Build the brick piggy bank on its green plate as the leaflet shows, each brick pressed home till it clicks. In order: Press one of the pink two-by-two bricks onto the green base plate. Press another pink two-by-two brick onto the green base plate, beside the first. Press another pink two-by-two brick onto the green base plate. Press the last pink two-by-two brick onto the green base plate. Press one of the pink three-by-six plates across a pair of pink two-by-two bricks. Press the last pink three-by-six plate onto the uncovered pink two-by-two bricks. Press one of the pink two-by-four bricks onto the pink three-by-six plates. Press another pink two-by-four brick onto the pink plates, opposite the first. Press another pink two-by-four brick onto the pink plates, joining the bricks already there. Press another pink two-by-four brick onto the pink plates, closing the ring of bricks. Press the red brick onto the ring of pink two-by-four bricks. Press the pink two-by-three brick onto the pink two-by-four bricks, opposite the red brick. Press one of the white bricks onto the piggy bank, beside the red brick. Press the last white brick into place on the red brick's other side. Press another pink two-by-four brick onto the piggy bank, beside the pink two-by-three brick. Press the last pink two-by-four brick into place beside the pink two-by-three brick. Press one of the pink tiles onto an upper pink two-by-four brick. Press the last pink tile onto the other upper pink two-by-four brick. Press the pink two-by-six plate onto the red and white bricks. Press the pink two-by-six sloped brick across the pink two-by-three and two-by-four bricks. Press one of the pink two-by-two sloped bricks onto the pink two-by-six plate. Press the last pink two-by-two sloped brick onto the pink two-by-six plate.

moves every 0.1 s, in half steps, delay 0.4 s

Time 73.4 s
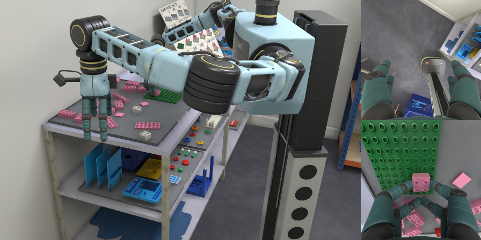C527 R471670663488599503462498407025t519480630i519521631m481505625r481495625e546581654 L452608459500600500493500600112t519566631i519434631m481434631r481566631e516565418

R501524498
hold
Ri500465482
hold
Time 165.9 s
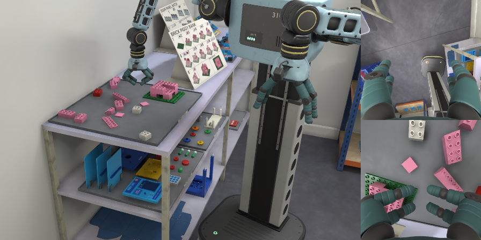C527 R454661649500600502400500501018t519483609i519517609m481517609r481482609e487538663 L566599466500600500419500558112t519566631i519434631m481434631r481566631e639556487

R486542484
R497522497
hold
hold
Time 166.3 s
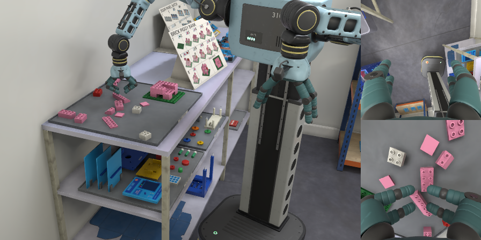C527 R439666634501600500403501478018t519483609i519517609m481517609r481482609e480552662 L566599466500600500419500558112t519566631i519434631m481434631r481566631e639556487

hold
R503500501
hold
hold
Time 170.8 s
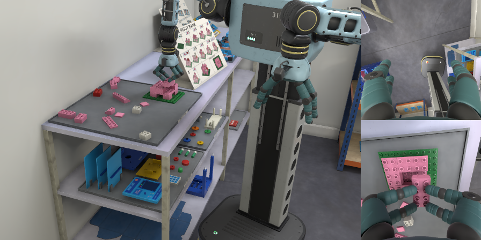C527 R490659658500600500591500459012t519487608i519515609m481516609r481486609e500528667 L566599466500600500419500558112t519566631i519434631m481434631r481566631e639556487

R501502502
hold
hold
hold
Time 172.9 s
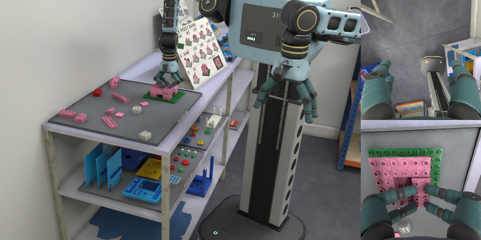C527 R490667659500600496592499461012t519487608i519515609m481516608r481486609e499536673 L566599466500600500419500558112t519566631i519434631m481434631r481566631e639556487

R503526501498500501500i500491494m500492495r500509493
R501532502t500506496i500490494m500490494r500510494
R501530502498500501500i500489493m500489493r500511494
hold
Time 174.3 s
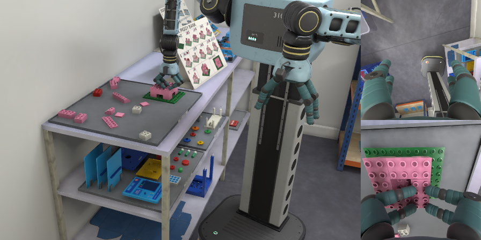C527 R490669658498600496592500461013t519486606i519514606m481515606r481484606e500540675 L567600465500600500419500558112t519566631i519434631m481434631r481566631e639556487

R502454499t500499501i500501501m500501501r500500501
R503474501t500498502i500502502m500502502r500498502
hold
Ri500502502m500501502r500498502
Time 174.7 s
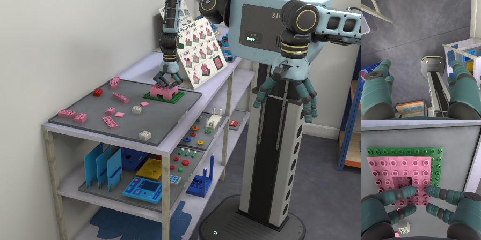C527 R490666658499600496592500461014t519485607i519515606m481516606r481484606e502536674 L566599466500600500419500558112t519566631i519434631m481434631r481566631e638556487

Rt500499501
R502500499m500501501
hold
R502500499t500498503i500502503m500502503r500498503
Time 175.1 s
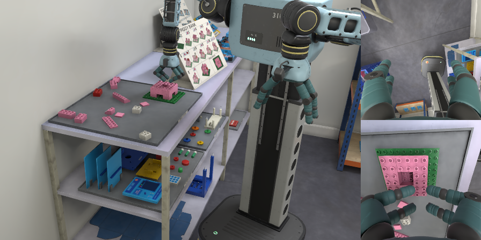C527 R490660658499600497592500461017t519483608i519516608m481517608r481483608e501529668 L566599466500600500419500558112t519566631i519434631m481434631r481566631e639556487

Rt500488513i500512513m500512513r500488513
Rt500473521i500530522m500529522r500471522
Rt500462519i500541520m500541520r500459520
Rt500464510i500537511m500537511r500463511
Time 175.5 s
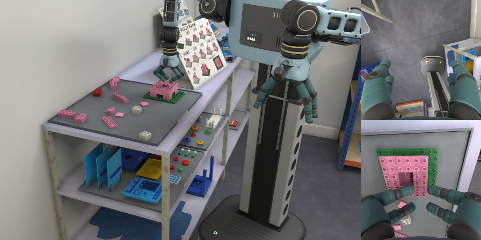C527 R490660658499600496592500461019t519482609i519517609m481518609r481482609e501530668 L566599466500600500419500558112t519566631i519434631m481434631r481566631e639556487

Rt500477502i500522503m500522503r500478503
Rt500489499i500512499m500512499r500488499
hold
hold
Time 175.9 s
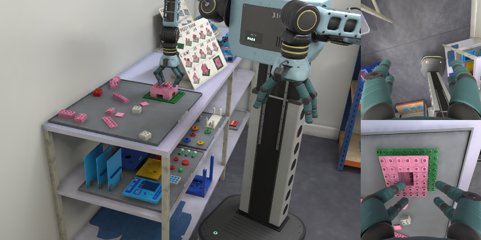C527 R490660658499600496592500461067t519457629i519541629m481541629r481459629e501530668 L566599466500600500419500558112t519566631i519434631m481434631r481566631e639556487

Re506502506
Re519504517
Re532508529
Re546514539
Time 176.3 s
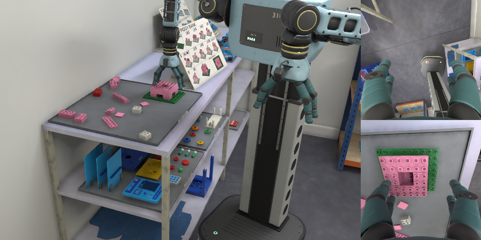C527 R490660658499600496592500461112t519434631i519565631m481565631r481435631e501530668 L566599466500600500419500558112t519566631i519434631m481434631r481566631e639556487

Re556520546
Re566526549
R503498501t500508500i500492500m500492500r500508500e562528544
R503496501t500512500i500488500m500488500r500512500
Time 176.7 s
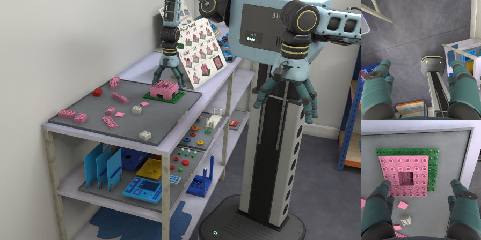C527 R490660658499600496592500461112t519434631i519566631m481566631r481434631e503530671 L566599466500600500419500558112t519566631i519434631m481434631r481566631e639556487

R503492501t500511500i500488500m500488500r500512500
R502490499t500511500i500489500m500489500r500511500e494486489
R500488500500502500500t500511500i500489500m500489500r500511500e487480481
R494488500498506501500t500511500i500489500m500489500r500511500e482478479
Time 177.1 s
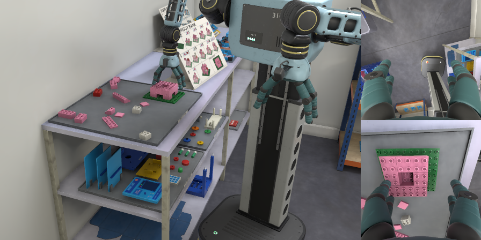C527 R490660658498600496592500461112t519435631i519565631m481565631r481435631e514534678 L566599466500600500419500558112t519566631i519434631m481434631r481566631e639556487

R480488505496518501500t500511500i500489500m500489500r500511500e477482478
R458490508494538502500t500511500i500489500m500489500r500511500e478492486
R432494511493560505500t500511500i500489500m500489500r500511500e482508498
R403498513492586507500t500511500i500489500m500489500r500511500e486522509
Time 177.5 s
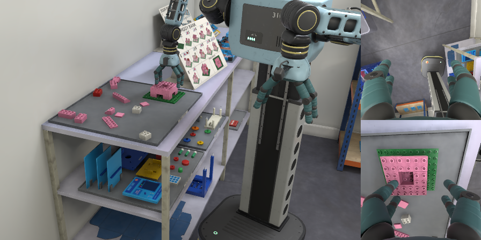C527 R490658658499600496592500460080t519453632i519549631m481549631r481451631e514532677 L566599466500600500419500558112t519566631i519434631m481434631r481566631e638556487

R383498518491602510500t500505500i500495500m500495500r500505500e477526508
R376496521493612511500t500504500i500495500m500495500r500505500e463522498
R374496521495616515500t500503499i500497499m500497499r500503499
R376496522497618516500t500507498i500490498m500490498r500510498
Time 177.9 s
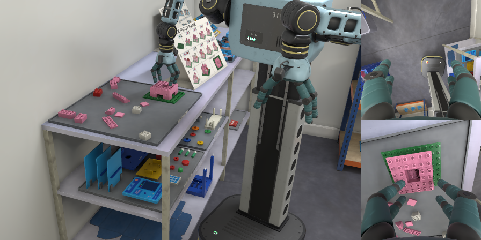C527 R484657659497600494583499444058t519464632i519538632m481538632r481462631e512531676 L566599466500600500419500558112t519566631i519434631m481434631r481566631e639556487

R379496524500618517500t500501500i500498500m500498500r500502500
R383496522502618516500t500499500i500499500m500499500r500501500
R387496521505618515500t500497501
R388498518507618514500
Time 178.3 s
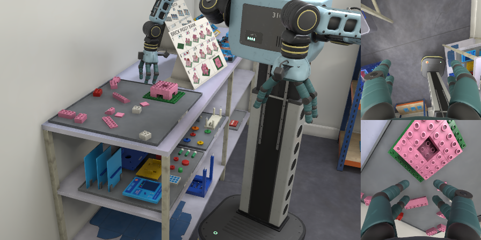C527 R463657662488599495534499406045t519471631i519531631m481532631r481468631e506536676 L566599466500600500419500558112t519566631i519434631m481434631r481566631e639556487

R390500518512618515500
R390508513513618512500
R392516513515616512500
R395526509514610510500
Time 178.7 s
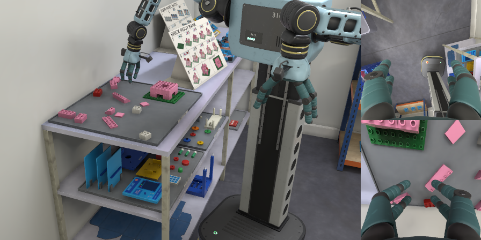C527 R442656666480598507465500406040t519472631i519528631m481528631r481472631e494538669 L566599466500600500419500558112t519566631i519434631m481434631r481566631e639556487

R407532507515600507500
R430534506512580504500
R455532505510558503500
R480526505507532502500
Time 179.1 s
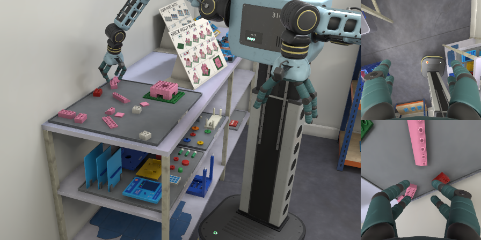C527 R423657668486596526413501451041t519471631i519528631m481529631r481471631e482549664 L566599466500600500419500558112t519566631i519434631m481434631r481566631e639556487

R495518504505514502500
hold
hold
Rm500501500
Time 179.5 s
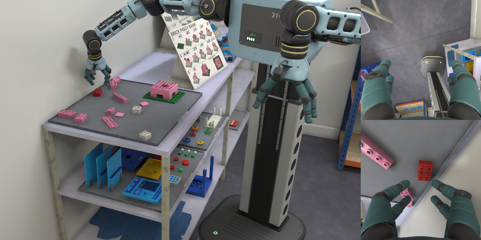C527 R408664669502593535400501504041t519471631i519528631m481529631r481471631e475577658 L566599466500600500419500558112t519566631i519434631m481434631r481566631e639556487

hold
hold
hold
Rm500502500
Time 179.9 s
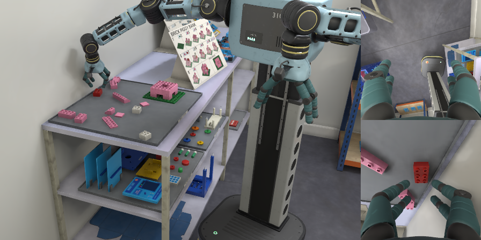C527 R408665670502593537400500507041t519471631i519528631m481528631r481471631e474579657 L566599466500600500419500558112t519566631i519434631m481434631r481566631e639556487

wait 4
Rm500503501
hold
hold
R501514502499500498500m500502500
R501528502
R501538502
R501536502501500497500m500501499
R501524502
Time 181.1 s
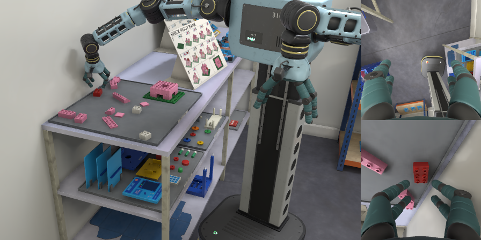C527 R408665670502593537400499507041t519471631i519528631m481530632r481471631e474578657 L566599466500600500419500558112t519566631i519434631m481434631r481566631e639556487

hold
R501504504499500498500
hold
hold
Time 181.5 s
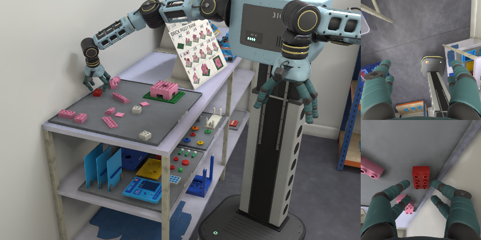C527 R408671670502593537400500507041t519471631i519528631m481529632r481471631e474584655 L566599466500600500419500558112t519566631i519434631m481434631r481566631e639556487

Rt500506500i500494500m500495500r500506500
R499500504499500496500t500512500i500488500m500489500r500512500
Rt500512500m500488500
Rt500504499i500495499m500495499r500505499
Rt500511495i500483493m500485494r500514494
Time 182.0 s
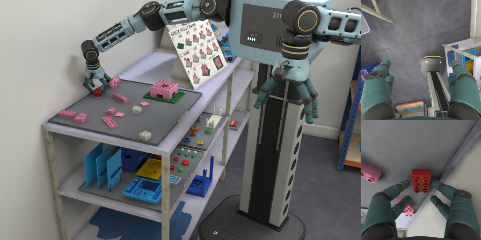C527 R408672669502593538400500507041t519471631i519528631m481528631r481471631e474585654 L566599466500600500419500558112t519566631i519434631m481434631r481566631e639556487

R506496500500502500500t500519491i500471486m500475487r500525487
R515478501500510500500t500516493i500474489m500481491r500520491
R532456501500522500500t500509497i500485495m500499500r500502500
R563428503500544500500r500498502
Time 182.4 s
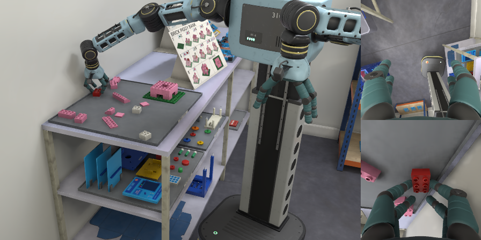C527 R408672670504593537400501507028t519479632i519522632m481518631r481481631e474586653 L566599466500600500419500558112t519566631i519434631m481434631r481566631e639556487

R595412505500568500500t500511497i500481493m500499500r500501500
R625412505502590499500t500514495i500477491m500494497r500506497
R646426504501606497500t500516494i500474489m500490495r500509495
R656452502499616496500t500518493i500471487m500488494r500512494
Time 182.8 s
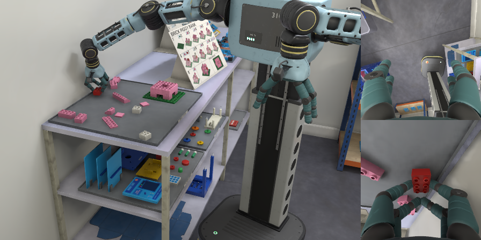C527 R409670670505593537401501512026t519480630i519522631m481506625r481494625e474583655 L566599466500600500419500558112t519566631i519434631m481434631r481566631e639556488

R658476502499620496500t500520492i500468484m500486492r500514492
R655490500499620496500t500521491i500467483m500485491r500515491
R652494499499620496500
R648494499499616496500
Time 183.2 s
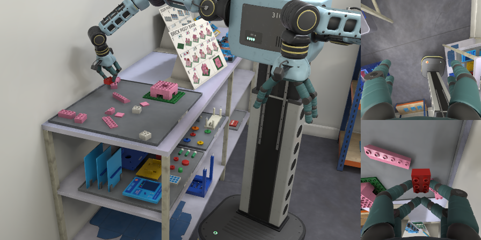C527 R428656670520593532416499554026t519480630i519521631m481506626r481494626e477559661 L566599466500600500419500558112t519566631i519434631m481434631r481566631e639556487

R639496498501612496500e557454531
R618496499501596496500e563470541
R592500497499576498500e563484546
R561504498499548498500e547494536
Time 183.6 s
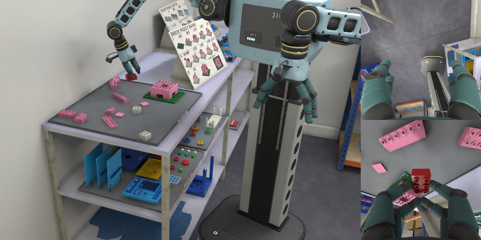C527 R457654670536593508479500598025t519480630i519521631m481505625r481494625e486541664 L566599466500600500419500558112t519566631i519434631m481434631r481566631e639556487

R535506498499528498500e528504524
R515508499t500515495i500474488m500493496r500507496
R506510500t500508498i500483494m500502501r500498501
R503508501i500484494m500503501r500497501
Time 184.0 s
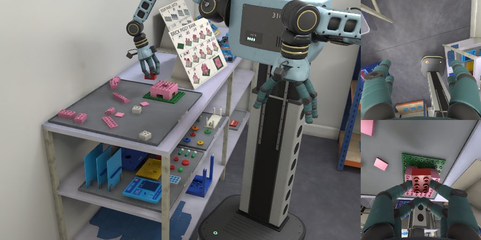C527 R474653669536593490528500596025t519480630i519521631m481505625r481494625e494537669 L566599466500600500419500558112t519566631i519434631m481434631r481566631e639556487

R503506501r500498501
Rm500501500
hold
hold
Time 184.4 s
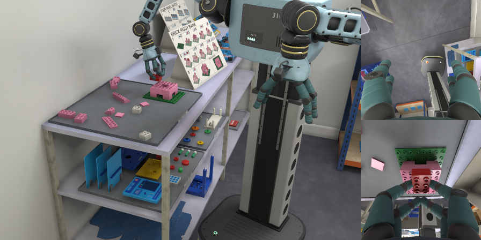C527 R479655668535592485539500592026t519480630i519521631m481506626r481494626e498538672 L566599466500600500419500558112t519566631i519434631m481434631r481566631e638556487

hold
hold
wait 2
R506500498501498502500
R508504497503498503500
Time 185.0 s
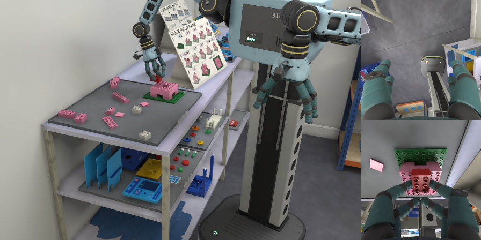C527 R479656668536592485539500592026t519479630i519521631m481508626r481492627e497539672 L566599466500600500419500558112t519566631i519434631m481434631r481566631e639556487

R508508497
R504512499
R502512499501500502500
R503510501
R503508501
R503508501
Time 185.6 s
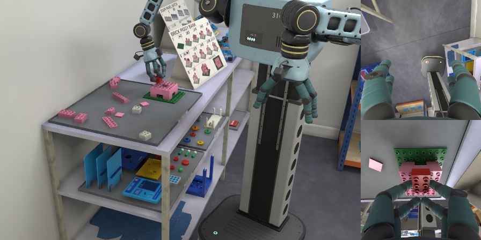C527 R479656668535593486538499592026t519479630i519521631m481508626r481492627e497538672 L566599466500600500419500558112t519566631i519434631m481434631r481566631e639556487

R503510501501500502500
R503514501501500504500
R504518501
R504522501502500506500t500511497i500481493m500496499r500504498
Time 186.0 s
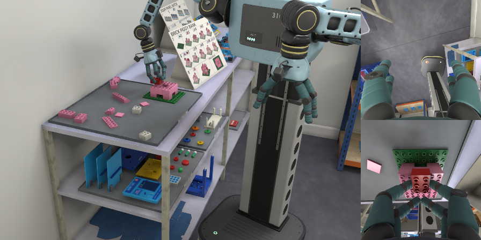C527 R479658668534593487538499592026t519479630i519521631m481508626r481492627e496539672 L566599466500600500419500558112t519566631i519434631m481434631r481566631e639556487

Rt500513496i500478491m500493497r500507497
R504518501t500516494i500475490m500490495r500510495
Rt500518493i500472488m500489494r500512494
Rt500520492i500469486m500486492r500514492
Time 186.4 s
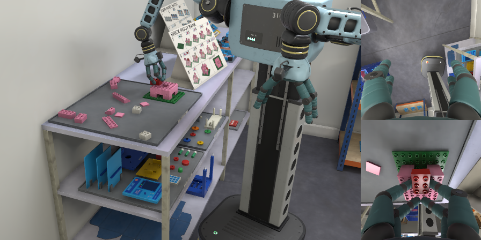C527 R479660668533594487539499592026t518479630i519521630m481508626r481492627e496540672 L566599466500600500419500558112t519566631i519434631m481434631r481566631e639556487

Rt500521491i500468484m500485491r500515491
Rt500516495i500475490m500489494r500511494
R504508501t500505498i500491497m500496498r500504498
R503498501t500499500i500501500m500501500r500499500
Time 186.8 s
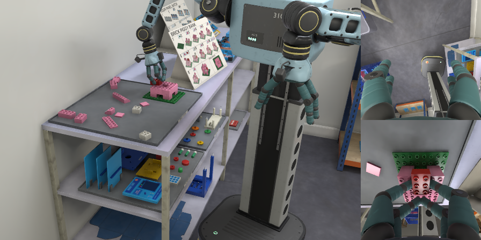C527 R479660668530595488539499592025t518479629i519521630m481506626r481494626e496540672 L567600465500600500419500558112t519566631i519434631m481434631r481566631e639556487

R499494504492500484500t500496500i500503500m500503500r500497500
R496488506486500471500t500496500i500504500m500504500r500496500
R495488504486500471500
Rt500499500i500501500
Rt500501501i500500501m500511503r500489503
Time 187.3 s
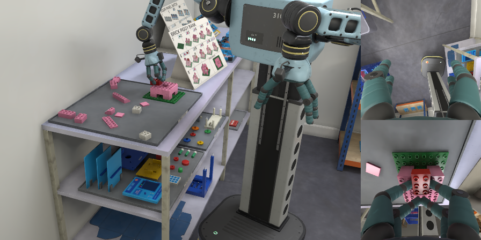C527 R479660668530595488539499592028t518478629i519522630m481507626r481493626e496540672 L566599466500600500419500558112t519566631i519434631m481434631r481566631e639556487

Rt500500501i500500501m500513504r500487504
Rt501499501i500501501m500513504r500487504
Rt501503501i500496501m500502503r500499503
Rt500509501i500491501m500499502r500501502
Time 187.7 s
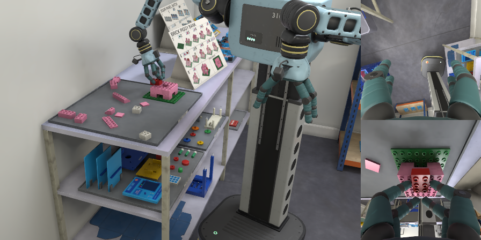C527 R478659669543588482539500592034t518475629i519525630m481510626r481490626e494544673 L566599466500600500419500558112t519566631i519434631m481434631r481566631e639556487

hold
Rt500499500i500501500m500496500r500504500
Rt500505498i500492497m500494498r500506498
Rt500514495i500478491m500482493r500519493
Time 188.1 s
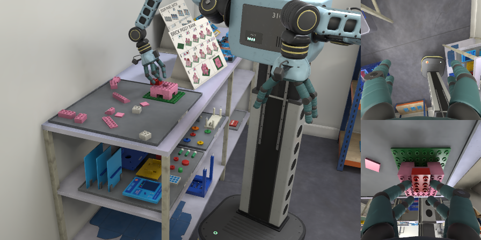C527 R478659668543588482539500592034t519475630i519525631m481522630r481478630e493544673 L566599466500600500419500558112t519566631i519434631m481434631r481566631e639556487

Rt500522491i500467484m500472486r500528485
Rt500524489i500464481m500473484r500527484
Rt500524489m500481488r500519488
Rt500523490i500464482m500482490r500518490
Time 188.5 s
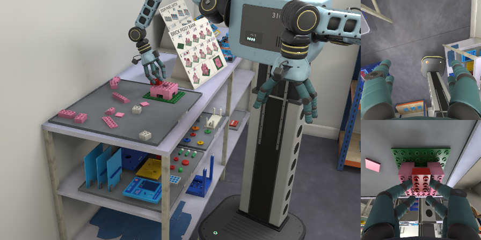C527 R478659668543588482539500592029t518478631i519523632m481517631r481483631e493544673 L566599466500600500419500558112t519566631i519434631m481434631r481566631e639556487

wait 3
R502504499t500522491i500465483m500483490
R502510499i500466483r500517490
R503514501i500466484m500484491
R503518501t500521492i500467484r500516491
R503518501m500485491
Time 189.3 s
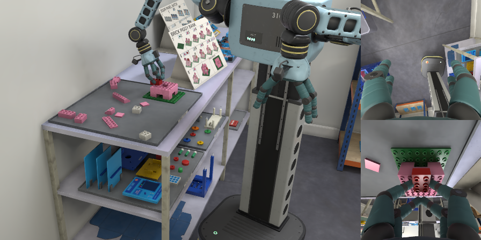C527 R478659669544588482539500592025t518480630i519521631m481505626r481495627e493544673 L566599466500600500419500558112t519566631i519434631m481434631r481566631e639556487

R503518501i500467485
hold
hold
R502518499500500500500
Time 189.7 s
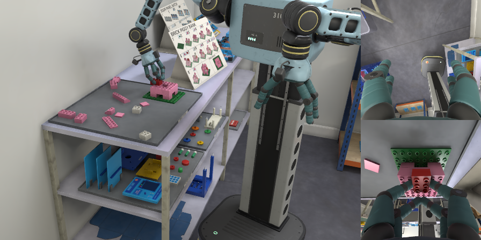C527 R479659668543589482539500592025t518480630i519521631m481505627r481495627e493545673 L567599465500600500419500558112t519566631i519434631m481434631r481566631e639556487

R502520499501500504500
R504522499502500506500
R504524499500500506500
R502524499499500504500
hold
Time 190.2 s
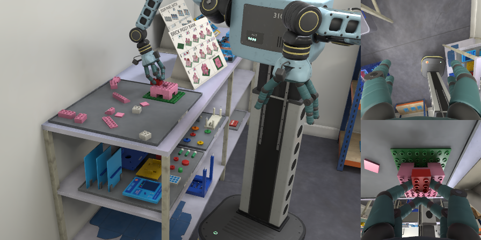C527 R479660668542589483539499592025t518480630i519521631m481505627r481495627e493545673 L567600465500600500419500558112t519566631i519434631m481434631r481566631e639556487

hold
Rt501522491i500466484m500484490r500516490
hold
R503522501t501517494i500474490m500487493r500513493
